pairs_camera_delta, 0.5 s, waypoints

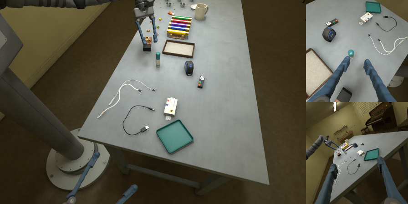R -109 200 454, 52 -57 63, 76 65 -3, 124. L -16 -328 863, 23 91 34, -93 31 -20, 44. Camera 648, -1 -59 -81

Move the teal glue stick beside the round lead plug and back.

R: position x=+0 y=+0 z=+0 | L: position x=+40 y=+22 z=+7 rotation rx=+8.6 ry=+0.1 rz=+7.1
